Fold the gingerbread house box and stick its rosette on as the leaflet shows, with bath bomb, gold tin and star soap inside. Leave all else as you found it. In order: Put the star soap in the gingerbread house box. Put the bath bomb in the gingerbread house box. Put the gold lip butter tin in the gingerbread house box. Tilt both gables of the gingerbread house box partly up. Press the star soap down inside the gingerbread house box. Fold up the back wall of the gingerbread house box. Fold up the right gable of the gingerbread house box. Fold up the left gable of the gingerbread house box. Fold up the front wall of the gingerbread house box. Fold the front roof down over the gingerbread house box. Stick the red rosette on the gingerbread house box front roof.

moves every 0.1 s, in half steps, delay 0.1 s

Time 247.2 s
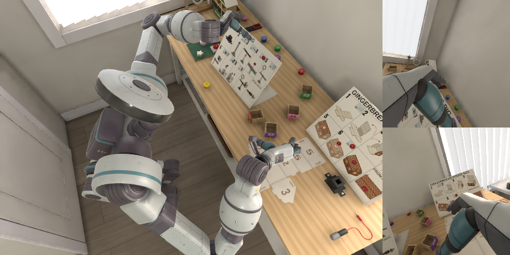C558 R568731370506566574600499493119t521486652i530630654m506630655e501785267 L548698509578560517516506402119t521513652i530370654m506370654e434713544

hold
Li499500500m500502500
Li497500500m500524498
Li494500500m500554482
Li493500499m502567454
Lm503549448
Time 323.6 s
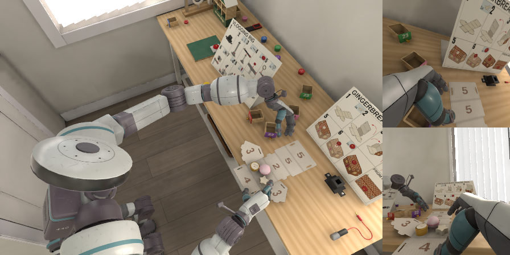C558 R553776337525564572586451514065t522500654i521616654m508554593e449814221 L592772404496558418423446466055t522480653i530404655m506404654e459746444

R501510502t499499499 L500504500
R501508502
R501510502
R501510502
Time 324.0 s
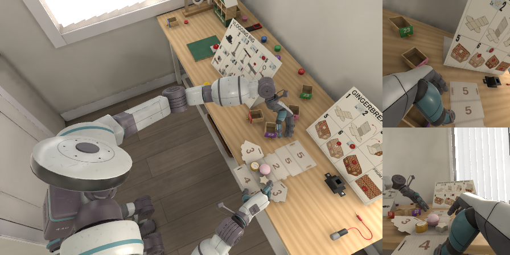C558 R553777337525564572586451514064t522500653i521616654m508554593e449814221 L592773403496555417426442465055t522480653i530404655m506404654e460746443

R501510502t498498500
hold
R501508502
hold
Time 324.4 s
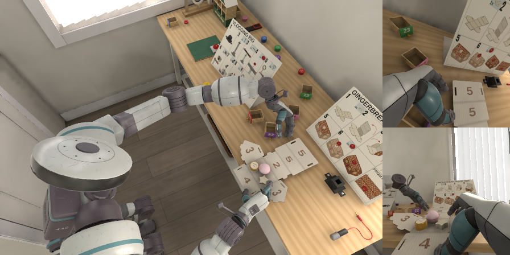C558 R553779337525564572586451514064t522501653i521616654m508554593e448814220 L592773403496555417426442465055t522480653i530404655m506404654e460746443

R500506500t498497499
hold
hold
Rt497497500
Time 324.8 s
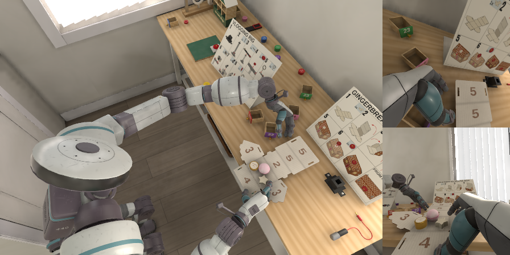C558 R552779337525564572586451514064t522501653i521616654m508554593e448814220 L592773403496555417426442465055t522480653i530404655m506404654e460746443

Rt497497500 L502500499
L505502490
L514502477e513494491
L518504469
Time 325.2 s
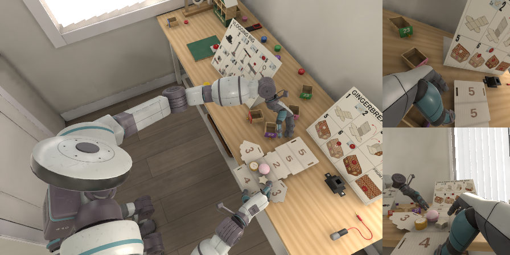C558 R552779337525564572586451514066t521499653i521616654m508554593e448814220 L592773403496555417426442465055t522480653i530404655m506404654e460746443

L521502470
R503496505t498499500 L515502479
R505484508
R505472508
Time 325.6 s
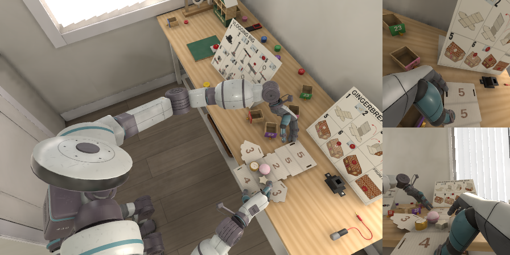C558 R553779337525564572586451514066t521499653i521616654m508554593e448814221 L596774397496555417426442465055t522480653i530404655m506404654e464745440

R504464507501502502500t500502500
R505470511503508508500t500503500 L500502500
R505480516506514513500t501502500
R507494522508518519500t501501500
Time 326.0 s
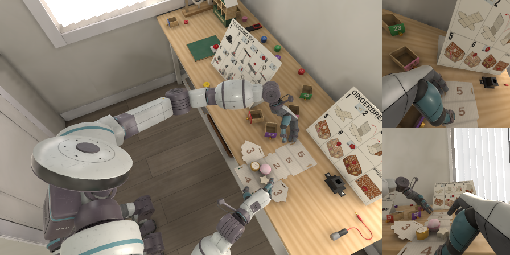C558 R554773339525564572587452513067t520498653i521616654m508554593e452815226 L596774397496555417426442465055t522480653i530404655m506404654e464745440

R506504524508520523500
R508508526508522526500t501500500e494520593
R508508526508522526500t501500500e503510577
R508506526508522526500e517502556
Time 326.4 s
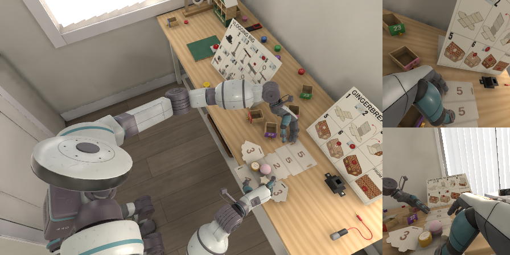C558 R555773343524564573594466499065t520499653i521616654m508554593e450820244 L596774397496555417426442465055t522480653i530404655m506404654e464745440

R509508525508524526500e526496540
R508508526509524525500e531494532
R509508525508522523500e535492528
R507514522506516520500e528492520
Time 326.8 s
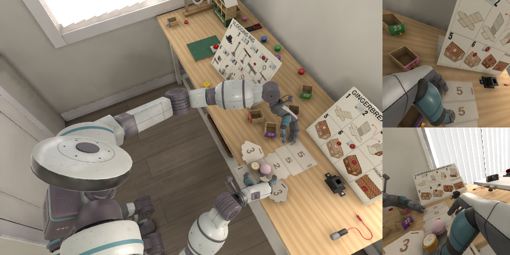C558 R556774350524564573597488479065t521499653i521616654m508554593e455819254 L596774397496555417426442465055t522480653i530404655m506404654e464745439

R505516516504512517500e519494511
R503522508502508511500e510496493
R501526504e504498476
R500530500e495500474
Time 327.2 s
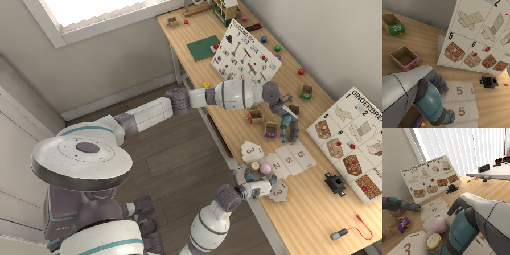C558 R558778353523564573595500469065t521499653i521616654m508554593e459818256 L596774397496555417426442465055t522480653i530404655m506404654e464745440

R500530500e488504482
R500522500
hold
hold
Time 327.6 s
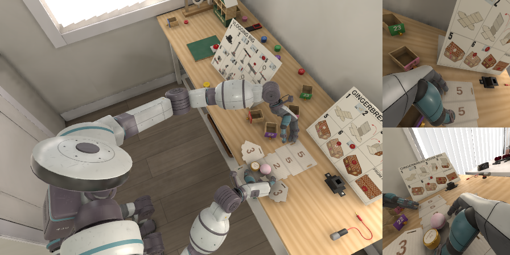C558 R558783353524564573595500469065t521499653i521616654m508554593e458818252 L596774397496555417426442465055t522480653i530404655m506404654e464745440

hold
hold
hold
hold
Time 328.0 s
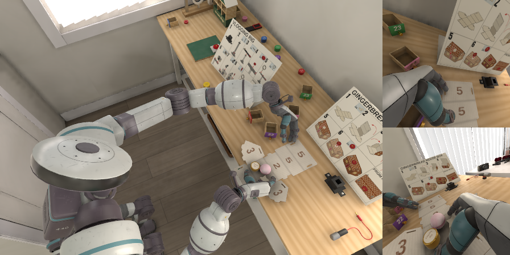C558 R558783353524565572595499469065t521499653i521616654m508554593e458818252 L596774397496555417426442465055t522480653i530404655m506404654e464745440

hold
R500490500 L498502511
R502472499503498501500 L494502520
R499462496501494497500 L494500528
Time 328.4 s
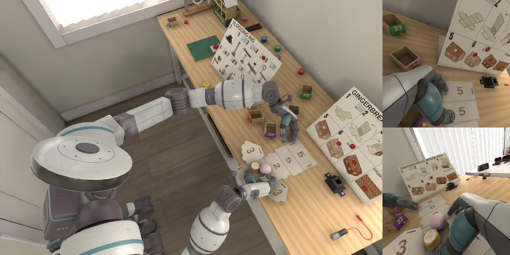C558 R557782353524565572595499469065t521499653i521616654m508554593e458818252 L596774397496555417426442465055t522480653i530404655m506404654e464745440

R496464491497490492500 L493498526
R494474483495486484500 L493498526
R494484476493480478500 L492500524500498500500
R491490472492478474500e500482409 L495500515
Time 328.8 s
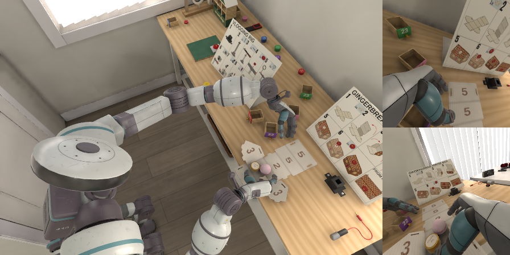C558 R557775350523565573597491477065t521499653i521616654m508554593e462816248 L594774404496555417426442465055t522480653i530404655m506404654e462745442

R491490472493476471500 L499498506
R491492472491476472500
R491490472491476472500
R491490472491476472500
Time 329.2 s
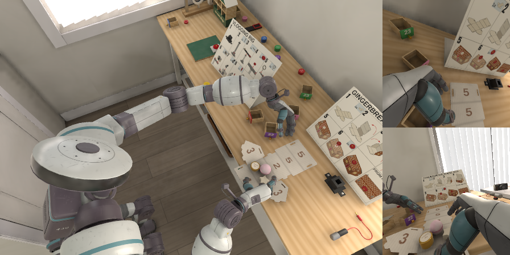C558 R555773345524565572596473493065t521499653i521616654m508554593e462812229 L594774405497555417426442464055t522480653i530404655m506404654e461745442

R491494472492476474500
R494498476495478477500
R495506482495484482500
R498518489498490489500
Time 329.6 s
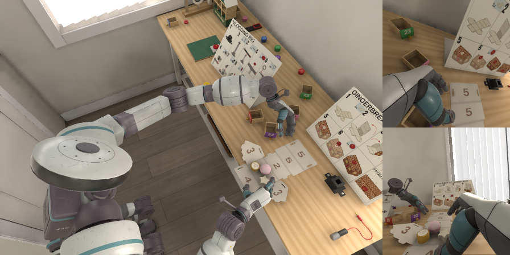C558 R554771340524564572589455510065t521499653i521616654m508554593e463804211 L594774405497555417426442465055t522480653i530404655m506404654e461745442

R499526496
R500520500
R500512500500500500500
R500510500
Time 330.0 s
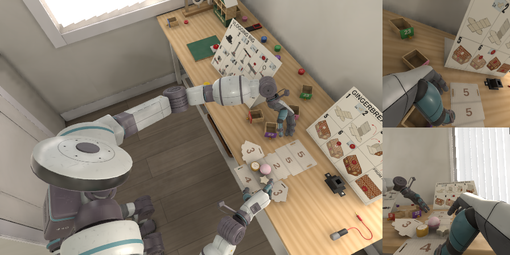C558 R554775338524564573586451514065t521500653i521616654m508554593e461802206 L594774405497555417426442465055t522480653i530404655m506404654e461745442

R500510500
R501510502
R501510502
R501510502
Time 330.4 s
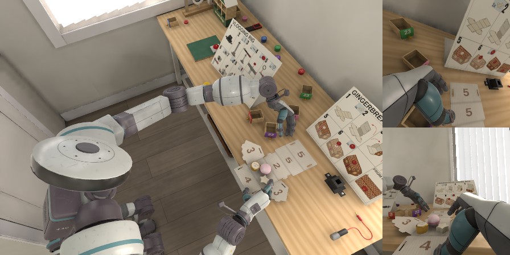C558 R554777338524564573586451515064t522500653i521616654m508554593e460802206 L594774405497555417426442464055t522480653i530404655m506404654e461745442

R501510502t498499500
R501510502
R499510503
R499508503t497498500
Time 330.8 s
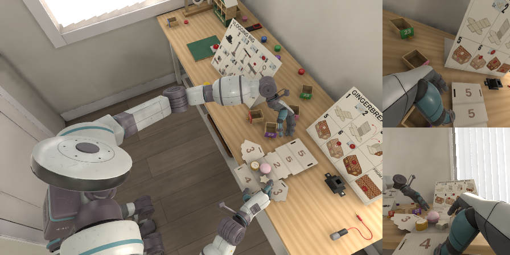C558 R554778338524564573586451515064t523501653i521616654m508554593e460802206 L594774405497555417426442464055t522480653i530404655m506404654e461745442

Rt497497500
R501504502
R500506500t497496499
hold
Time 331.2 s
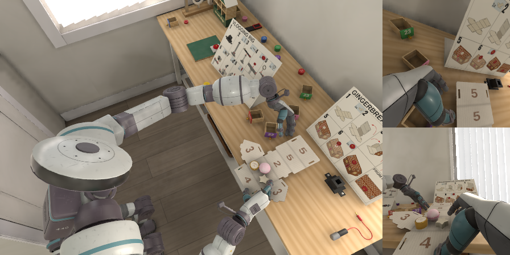C558 R553779338524564573586451515064t522501654i521616654m508554593e459803206 L594774405497555417426442465055t522480653i530404655m506404654e461745442

hold
hold
R501502502
hold
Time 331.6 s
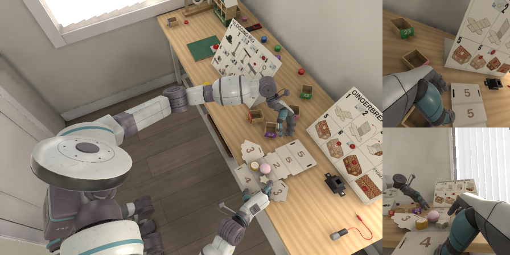C558 R553779338524564573586451515065t522499653i521616654m508554593e459803206 L594774405497555417426442465055t522480653i530404655m506404654e461745442

R501504502
R501506502
R501508502t498499499
R501508502
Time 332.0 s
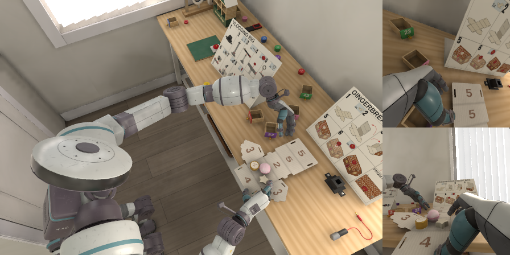C558 R553780338524564573586451515066t521499653i521616654m508554593e459803206 L594774405497555417426442465055t522480653i530404655m506404654e461745442

R501508502t498499500
R500508500
R500508500
Rt497498500
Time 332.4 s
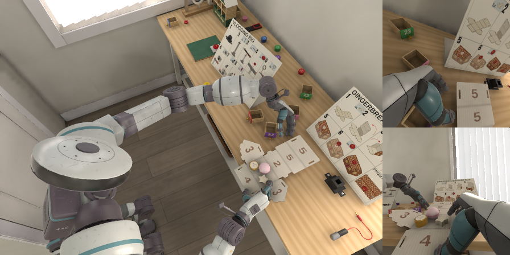C558 R553781338524564573586451515064t522500653i521616654m508554593e458803206 L594774405497555417426442465055t522480653i530404655m506404654e461745442

hold
hold
hold
L506502484
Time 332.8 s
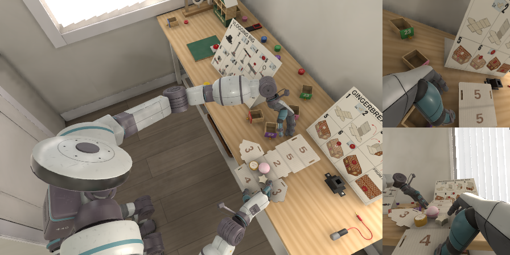C558 R553781338524564573586451515064t522500654i521616654m508554593e458803206 L594774405497555417426442465055t522480653i530404655m506404654e461745442

R501504502t497497499 L514504470
L517504460
L516502466
R500504500 L510502479
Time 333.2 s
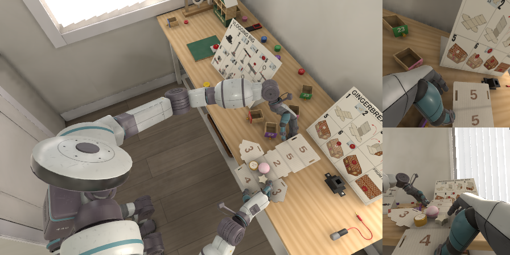C558 R553781338524564573586451515065t521500653i521616654m508554593e458803206 L596774399497555417426442465055t522480653i530404655m506404654e464746440

hold
hold
hold
L502502496
R501502502 L505502492
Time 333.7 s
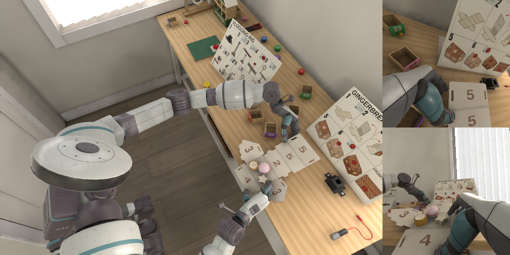C558 R553781338524564573586451515065t521500653i521616654m508554593e458803206 L597774397497555417426442464055t522480653i530404655m506404654e465746438

R501494502
R500484500 L502500496
R502474499t498498499
R503468501
